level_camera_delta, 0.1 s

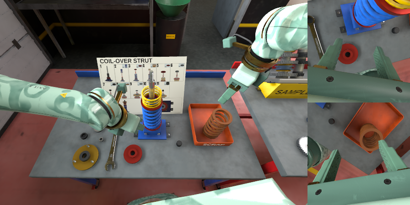R 242 333 292, -8 99 7, 64 0 77, 70. L -73 436 230, 23 92 31, 90 -9 -42, 58. Base. Head -10 53. Camera 642, 0 80 60, 100 0 0

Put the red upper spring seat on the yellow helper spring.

R500500500 L494530486488486506500 B500500500 E501500
